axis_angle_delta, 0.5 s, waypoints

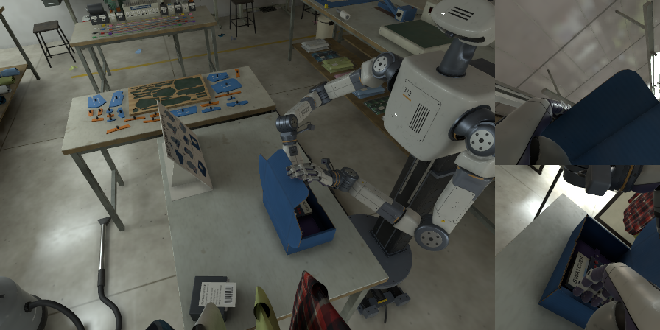R 450 -160 878, 1 1 -100, 8 100 1, 57, tips 15 11 124, 21 83 125, 4 83 125, -13 83 122, -27 85 109. L 553 10 1045, 97 1 -23, -23 0 -97, 96, tips 15 11 123, 20 -112 121, 4 -106 125, -13 -107 122, -28 -106 101. Base. Camera 874 604 1799, -19 -68 -71, -95 30 -4

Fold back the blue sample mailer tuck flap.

right position: 0.1 -0.1 -0.3; rotation: -0.54 0.75 -0.38 0.9; gripper: 5.7; thumb: 0.0 0.0 0.0; index: 0.0 -0.1 0.0; middle: 0.0 0.0 0.1; ring: 0.0 0.1 0.0; little: 0.0 0.1 -0.1
left position: -3.3 -0.8 -5.3; rotation: -0.03 1.00 0.00 11.1; gripper: 8.8; thumb: 0.0 0.0 0.1; index: 0.0 1.5 0.5; middle: 0.0 0.0 0.0; ring: 0.0 0.0 0.0; little: 0.0 0.1 0.1
base: 0.0 0.0 0.0
